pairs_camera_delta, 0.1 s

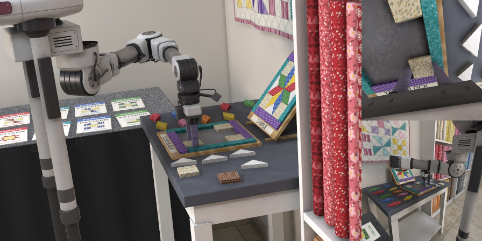R 38 61 1873, 9 96 28, 20 26 -95, 54. Base. Camera 619, -9 -96 -28

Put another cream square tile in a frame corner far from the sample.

position x=+0 y=+0 z=+0 grip=+15 | base forward=+0 left=+0 turn_left=+0.0
